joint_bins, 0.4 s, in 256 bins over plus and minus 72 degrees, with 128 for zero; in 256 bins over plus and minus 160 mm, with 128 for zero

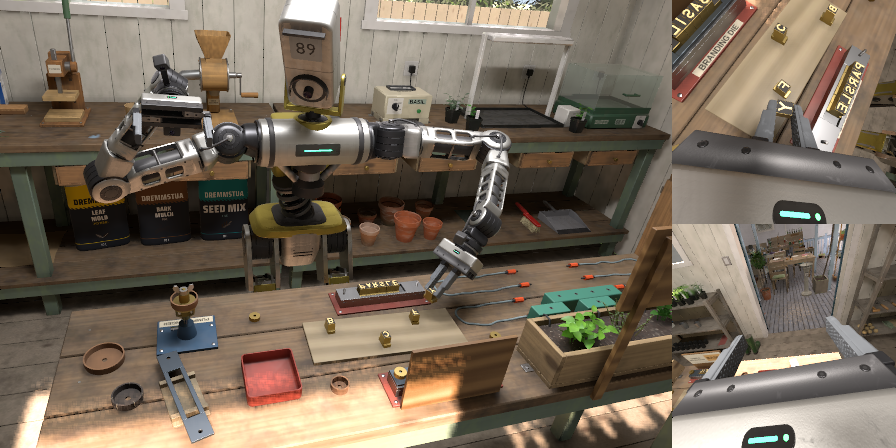R joints 34 71 32 139 -108 90 32, 368 -346 1296, 98 2 -21, 4 -100 8, 110. L joints 95 79 -117 113 -60 40 -59, 401 241 903, 21 -63 -75, -95 -31 0, 21. Torso joints 412. Base. Camera 1263 -335 1616, -83 29 -48, 28 96 9

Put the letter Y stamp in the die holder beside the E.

128 128 128 128 128 128 128 255 122 133 129 144 126 137 112 28 128 128 128 128
